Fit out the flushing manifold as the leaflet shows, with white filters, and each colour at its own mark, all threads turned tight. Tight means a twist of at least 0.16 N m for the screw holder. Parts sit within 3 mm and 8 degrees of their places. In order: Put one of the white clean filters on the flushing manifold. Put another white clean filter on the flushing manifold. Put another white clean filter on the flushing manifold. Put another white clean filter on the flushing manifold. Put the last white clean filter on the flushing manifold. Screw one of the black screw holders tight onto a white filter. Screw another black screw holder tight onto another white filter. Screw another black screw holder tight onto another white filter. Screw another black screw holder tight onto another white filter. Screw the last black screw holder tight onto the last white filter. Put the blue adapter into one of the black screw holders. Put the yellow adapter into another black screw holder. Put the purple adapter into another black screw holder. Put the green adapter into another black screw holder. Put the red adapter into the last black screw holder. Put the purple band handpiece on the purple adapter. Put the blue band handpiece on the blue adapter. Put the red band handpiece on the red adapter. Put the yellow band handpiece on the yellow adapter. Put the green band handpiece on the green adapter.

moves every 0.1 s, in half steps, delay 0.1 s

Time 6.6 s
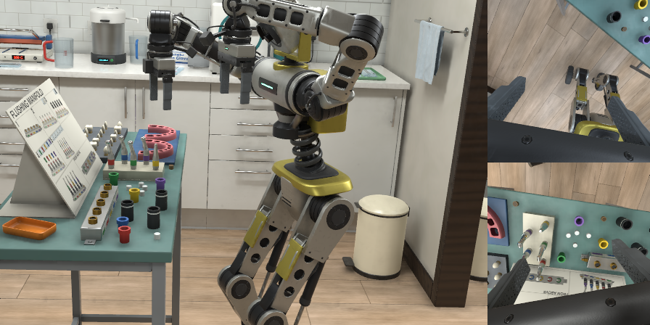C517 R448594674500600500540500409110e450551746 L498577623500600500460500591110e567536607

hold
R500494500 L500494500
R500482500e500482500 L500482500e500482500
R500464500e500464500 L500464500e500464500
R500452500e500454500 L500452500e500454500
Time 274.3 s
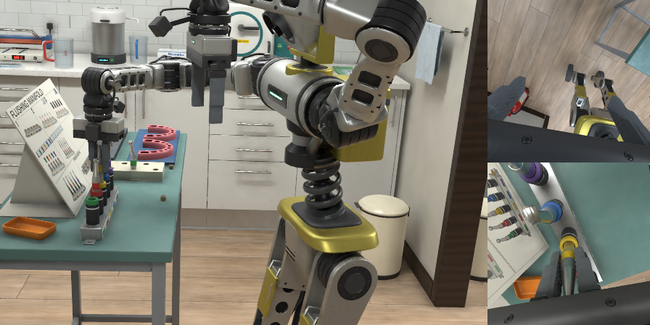C517 R419624617500600500598500483017e453575680 L487559507500600500471500596110e553519483

R500516500
R500520500
R500518500
R500518500
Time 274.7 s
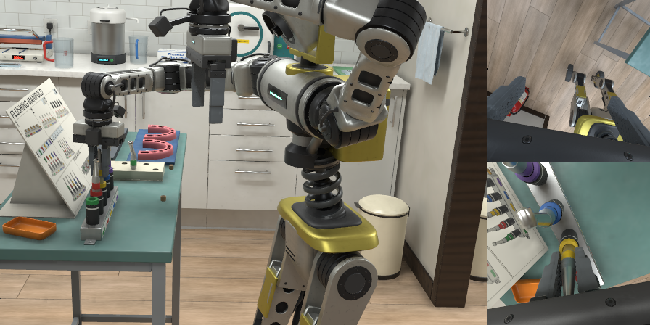C517 R419627617500600500598500483017e453576680 L487559507500600500471500596110e553519483

R500516500
R500512500
R500506500
R500502500
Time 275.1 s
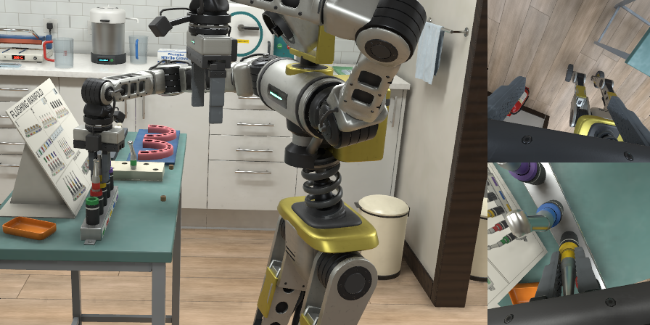C517 R419630617500600500598500483017e454578680 L486559507500600500471500596110e553519483

R500502500500500500513
hold
hold
hold
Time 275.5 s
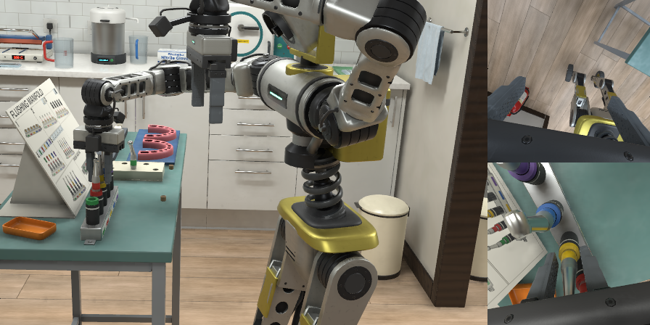C517 R419631617500600500598500483030e454578680 L487559507500600500471500596110e553519483

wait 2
R500474500
R500446500
R500422500
R502410504500496500500
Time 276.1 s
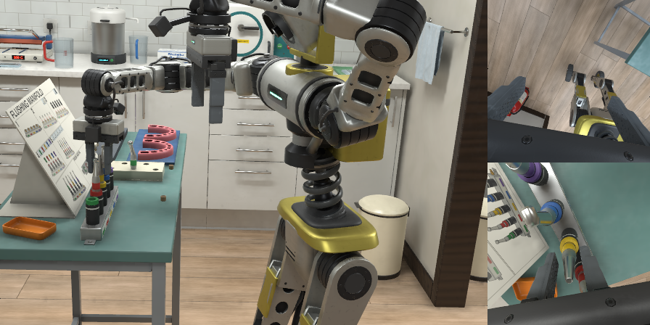C517 R419623617500600500598500483030e453576680 L487559507500600500471500596110e553519483

R503416527500482500500
R505434552501464498500
R508458579501446498500
R509476596500434500500
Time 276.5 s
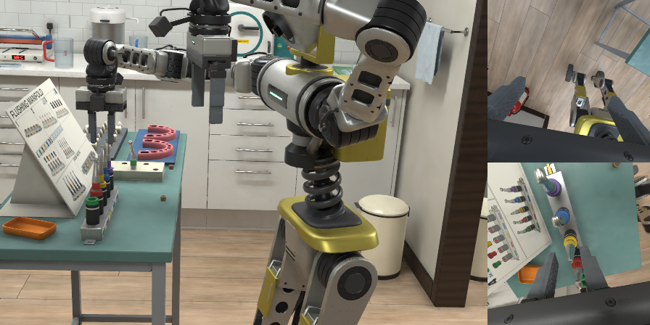C517 R420606624500600500600500502030e455569683 L487559507500600500471500596110e553519483

R511492606500428500500
R511502606500426500500
R511510606500426500500
R511514603500426500500
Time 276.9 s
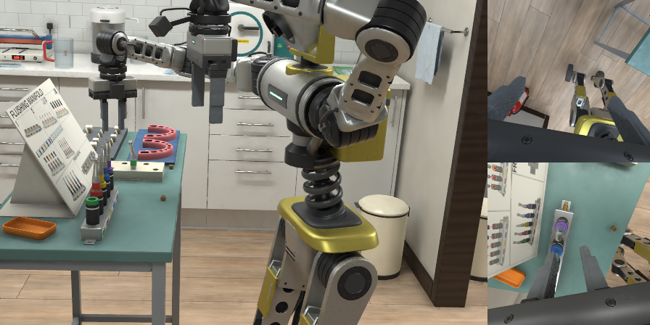C517 R422605647500600499585501553030e466568699 L487559507500600500471500596110e553519483

R511518603501426498500
R511522603503426500500
R511528603502428501500
R511532600500430500500
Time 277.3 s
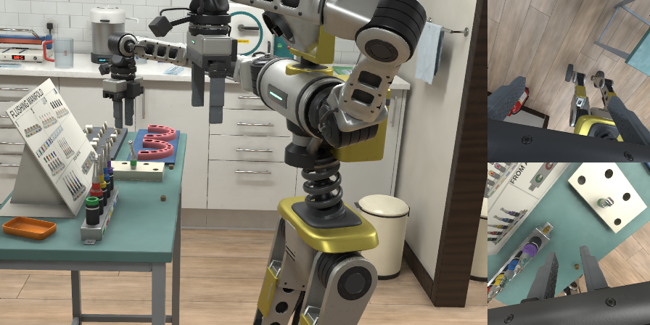C517 R425609669500600500545500590030e480568710 L486559507500600500471500596110e553519483

R509538593500434500500
R508542579500442500500
R503540551502462501500
R501534523502482501500
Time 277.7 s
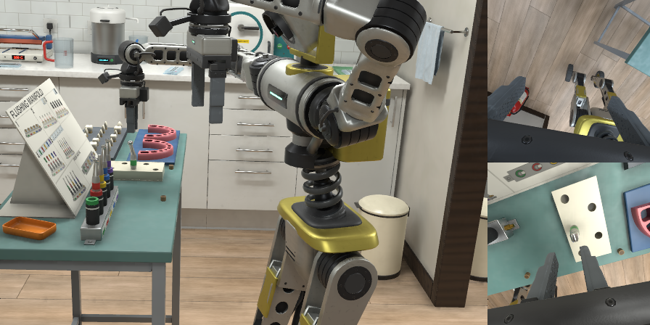C517 R427618688500600500501500600030e493567716 L487559507500600500471500596110e553519483

R500520506
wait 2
R500500500
R500504500
R500522500
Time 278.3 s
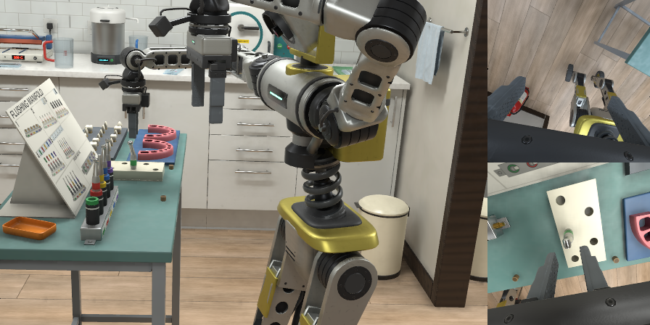C517 R427621690500600500497500600030e494567717 L487559507500600500471500596110e553519483

R501542498
R500562500
R500572500
R500568500
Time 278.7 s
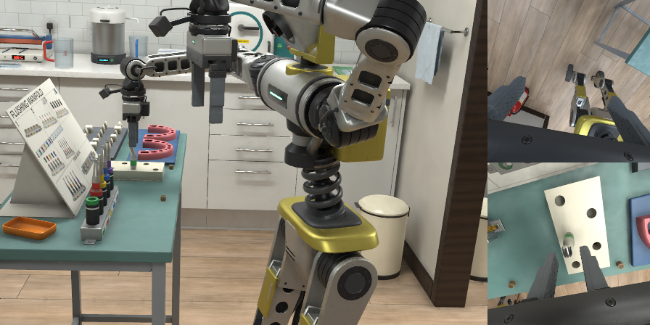C517 R427630689500600500497500600030e494567717 L487559507500600500471500596110e553519483

R500556500
R500538500
R500522500
R500510500
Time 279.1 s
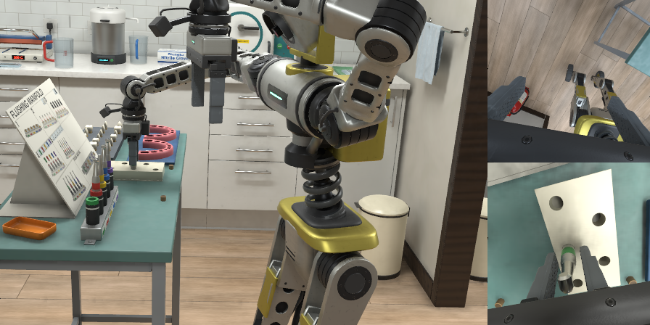C517 R427642689500600500497500600030e492569716 L487559507500600500471500596110e553519483

hold
hold
R500500500500500500470
hold
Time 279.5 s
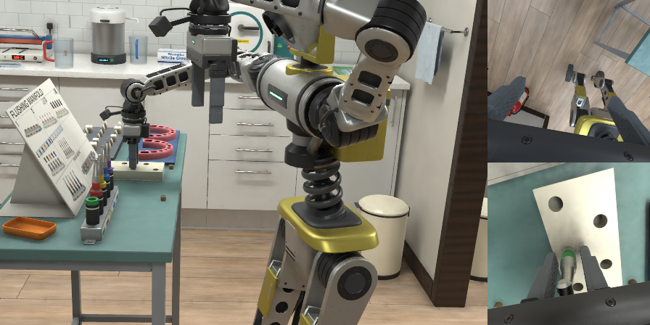C517 R427644690500600500497500600030e492569716 L487559507500600500471500596110e553519483

hold
hold
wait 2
R500482500
R500464500
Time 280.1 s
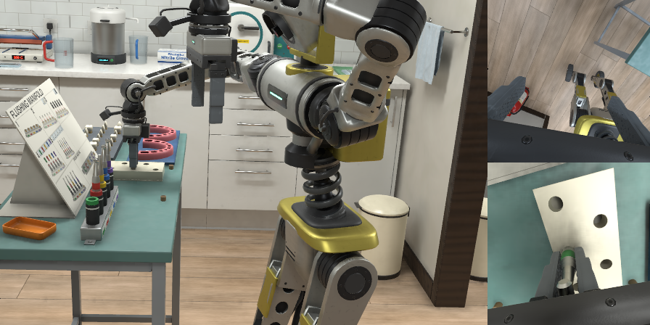C517 R428643690500600500497500600017e492569716 L487559507500600500471500596110e553519483

R500458500
R500464500
R498478499
hold
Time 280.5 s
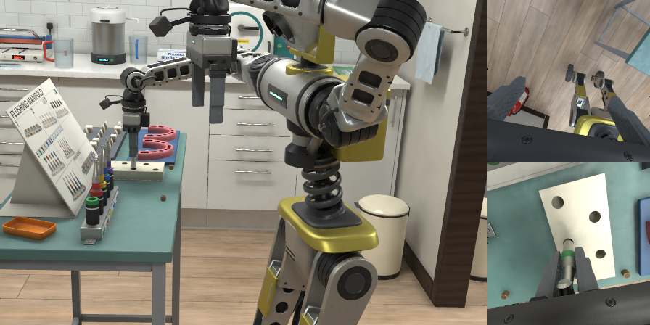C517 R427635690500600500497500600017e493568716 L487559507500600500471500596110e553519483

hold
hold
R500484482500506500500
R500468460500516500500
R503460433500528500500
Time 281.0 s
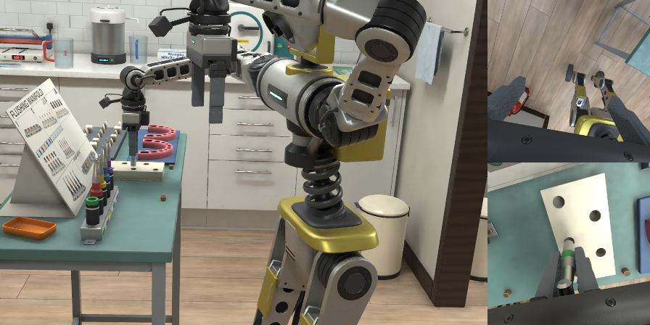C517 R427634688500600500498500600017e493568716 L487559508500600500471500596110e553519483

R506460412498538499500
R509464402498544499500e458504481
R513468400500544500500e453504477
R516472400500544500500e450502472
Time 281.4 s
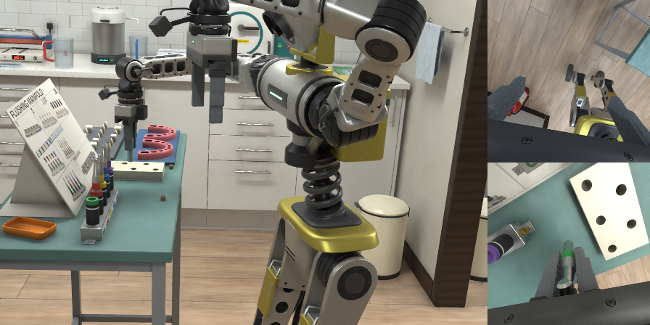C517 R428625671500600500525500597017e486569713 L486559507500600500471500596110e553518483

R519472400500546500500
R519474400498546499500
R518476398498546499500
R513478397500546500500
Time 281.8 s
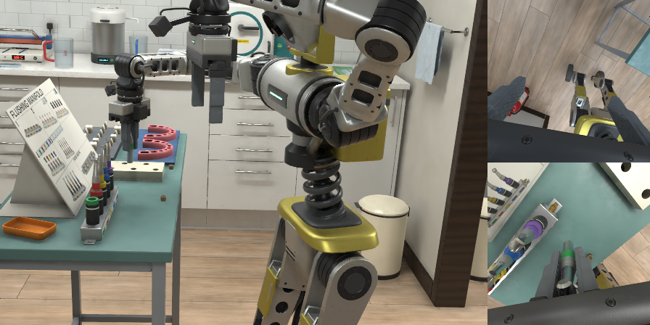C517 R432619649500600500555500583017e475570706 L487559507500600500471500596110e553519483

R510480397500546500500
R506482396498546499500
R499484395498546499500
R489486397500548500500e445492411
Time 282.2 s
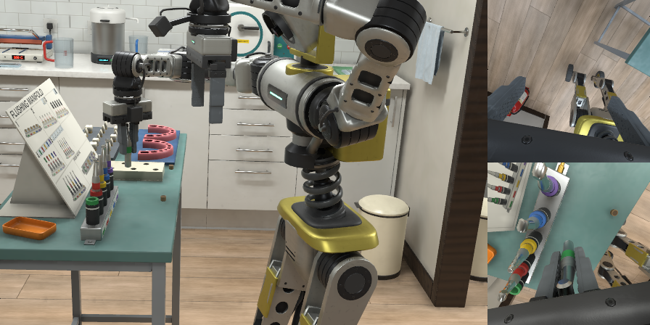C517 R434615626500600500580500560017e460571692 L487559507500600500471500596110e553519483

R481490398500548500500
R469494399500546500500
R461502405499544502500
R455514415499538502500
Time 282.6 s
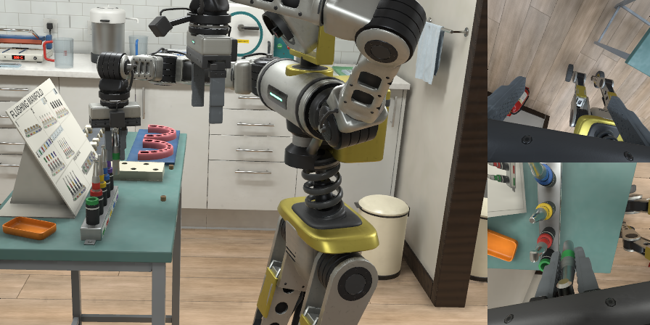C517 R429613604501600501596499528017e449570671 L487559507500600500471500596110e553519484

R454524431499532502500
R470532458499520502500
R486534485499508502500
R496522499
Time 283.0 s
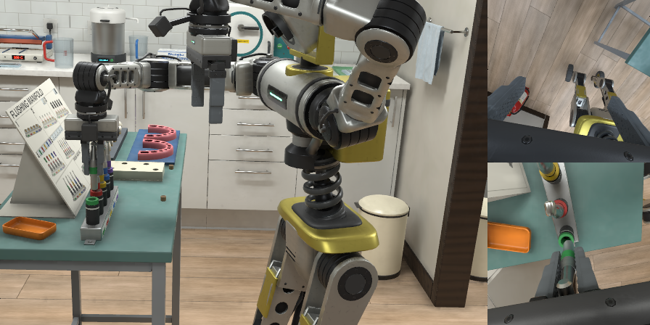C517 R421617589501600500600499505017e446571656 L486559507500600500471500596110e553519484

hold
hold
hold
R499506502
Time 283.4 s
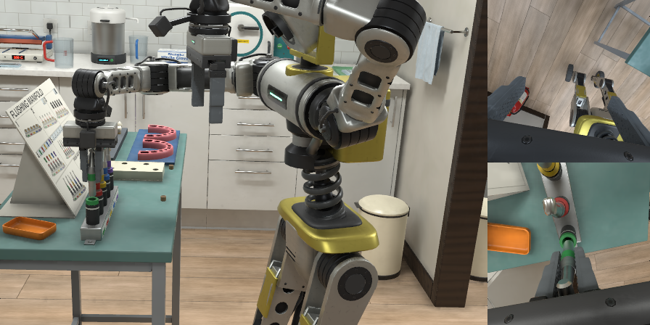C517 R420620588500600500600500505017e446572656 L487559507500600500471500596110e553519484

R499510502
R500512500
R500510500
R500510500
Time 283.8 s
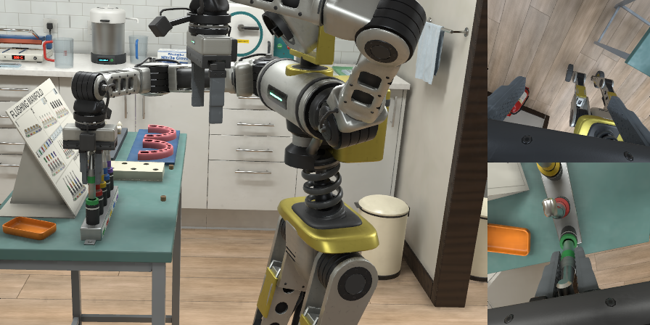C517 R420622588500600500600500505017e446573656 L486559507500600500471500596110e553519483

R500510500
hold
hold
hold
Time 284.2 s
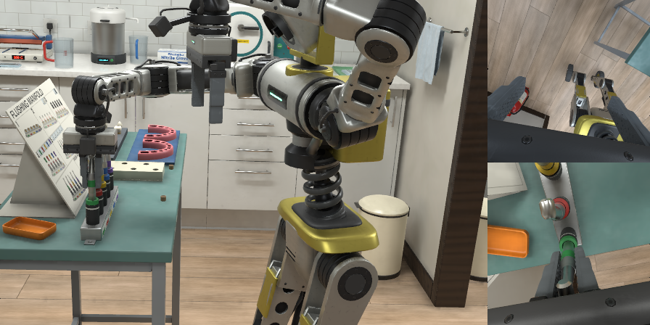C517 R420624588500600500600500505017e446574656 L486559507500600500471500596110e553519483

R500508500
R500516500
R500520500
R500520500
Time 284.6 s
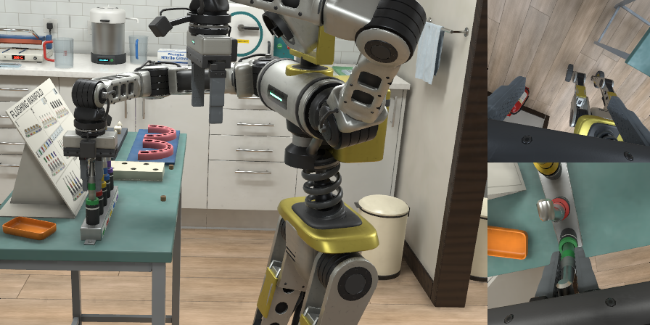C517 R420626588500600500600500505017e446575656 L487559507500600500471500596110e553519483

R500518500
R500514500
R500510500
R500508500
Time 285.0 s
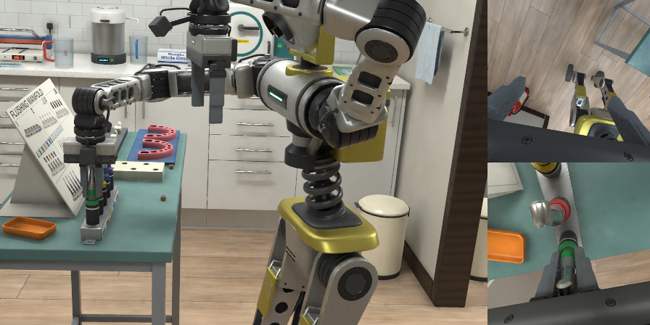C517 R420630588500600500600500505017e446577656 L487559507500600500471500596110e553519483

hold
R500502500500500500513
hold
hold
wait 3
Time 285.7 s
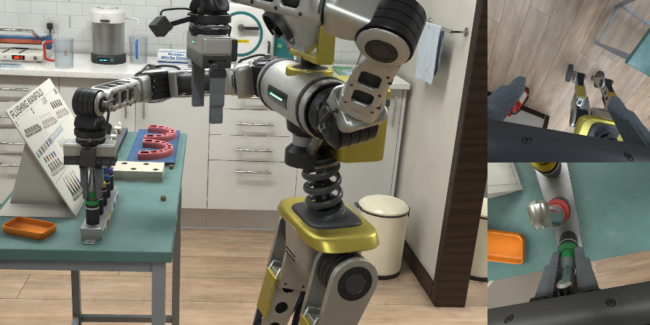C517 R420630588500600500600500505017e446577656 L487559507500600500471500596110e553519483

R500500500
hold
hold
R500476500
R500450500
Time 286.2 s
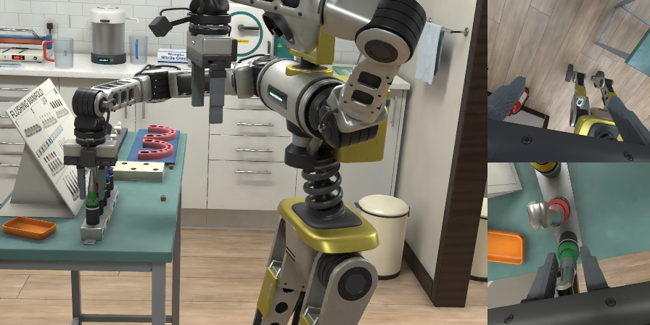C517 R420630588500600500600500505030e446577656 L487559507500600500471500596110e553519483

R500424500
R500410500
R502416501500492500500
R510432506500478500500
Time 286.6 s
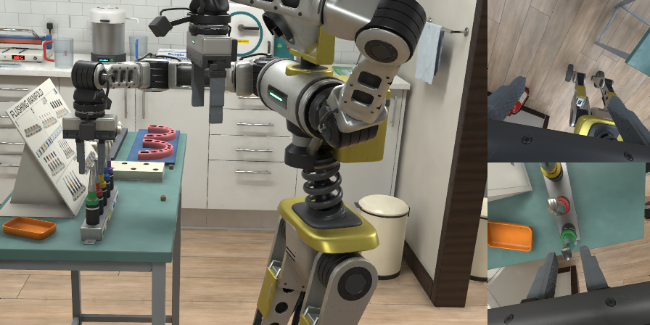C517 R420613588500600499600500505030e446571656 L487559507500600500471500596110e553519484

R534452522500456500500
R559470539502436501500e509470553
R577488549502432501500e512474562
R586498554501438498500e515494564
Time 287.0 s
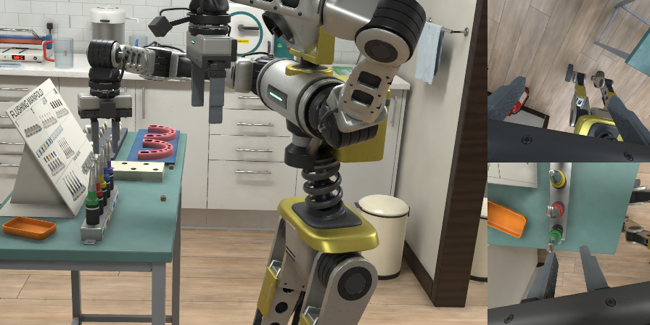C517 R429604594499600500591501541030e446564661 L486559507500600500471500596110e553519483

R586504554500444497500e518506561
R580508552500450497500e519508557
R565508541501462498500e517502544
R547506528501474498500e512500529
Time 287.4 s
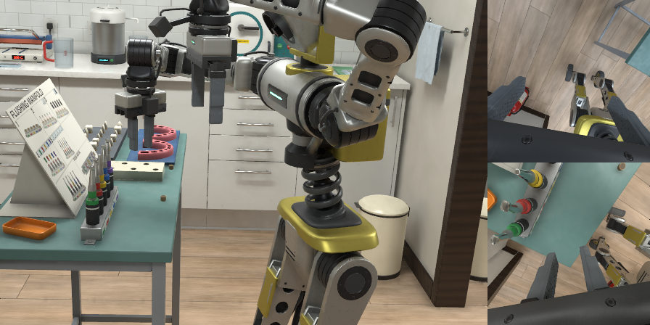C517 R447605605500600500568501573030e450564675 L487559507500600500471500596110e553519483

R525504514501486498500e505506515
R507500504
hold
R500500500
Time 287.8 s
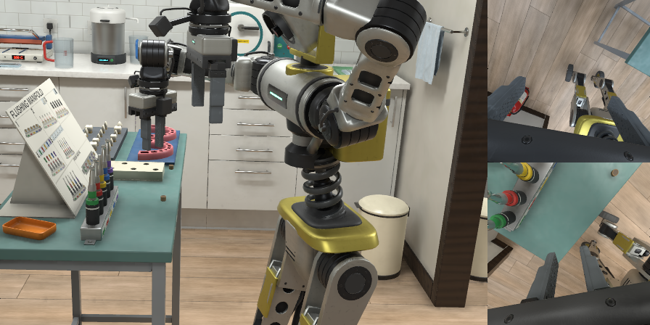C517 R452605608500600500561500579030e452564679 L487559507500600500471500596110e553519483

hold
hold
hold
hold
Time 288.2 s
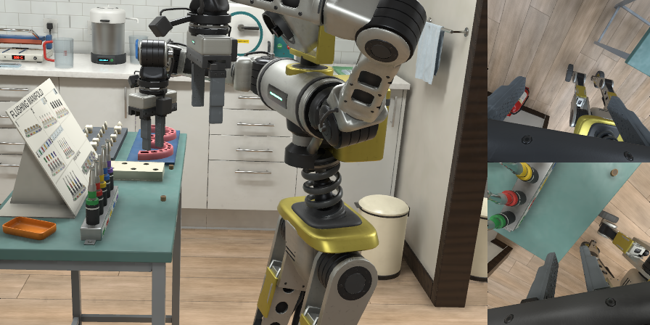C517 R452605608500600500561500579030e452564678 L487559507500600500471500596110e553519483

hold
hold
hold
hold
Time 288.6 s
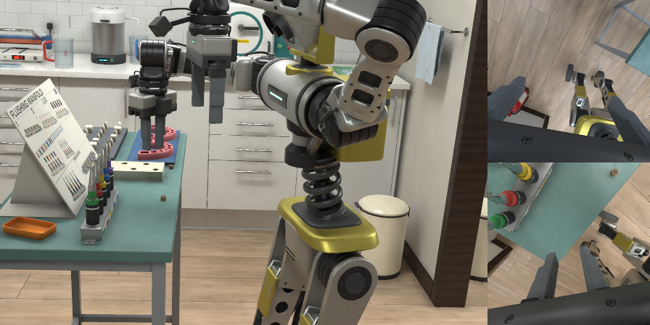C517 R452605608500600500561500579030e452564679 L487559507500600500471500596110e553519483

done
